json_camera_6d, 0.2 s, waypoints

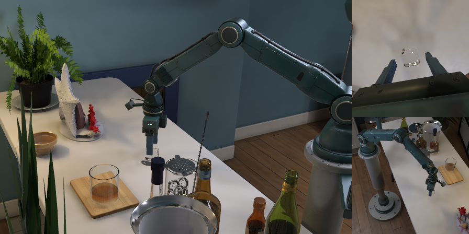R -80 97 1515, -5 91 42, 15 -41 90, 72. Camera 776, 5 -91 -42
{"arm": {"position": [-0.080, 0.097, 1.515], "rotation": [-0.988, -0.104, 0.114, 0.147, -0.407, 0.902], "gripper": 0.072}}

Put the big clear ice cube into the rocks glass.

{"arm": {"position": [-0.080, 0.101, 1.517], "rotation": [-0.988, -0.104, 0.114, 0.147, -0.407, 0.901], "gripper": 0.072}}
